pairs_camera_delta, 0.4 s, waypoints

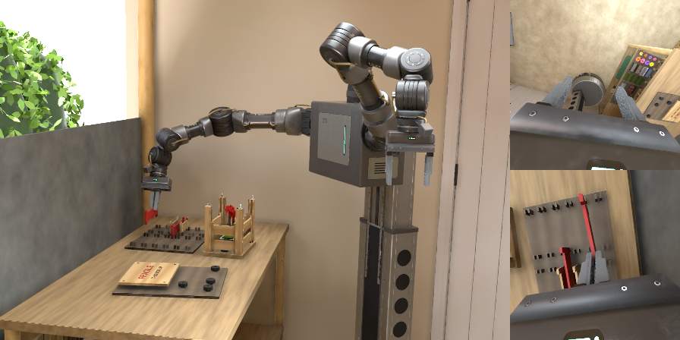R -396 147 2288, -8 96 -27, -99 -4 12, 5. L 376 26 1439, -1 99 15, -100 -2 7, 80. Base. Camera 618, 2 -99 -15

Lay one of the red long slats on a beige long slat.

R: position x=+58 y=-36 z=-38 rotation rx=+0.6 ry=-26.0 rz=-4.2 grip=-5 | L: position x=+0 y=+1 z=+0 rotation rx=+0.1 ry=-0.1 rz=+0.0
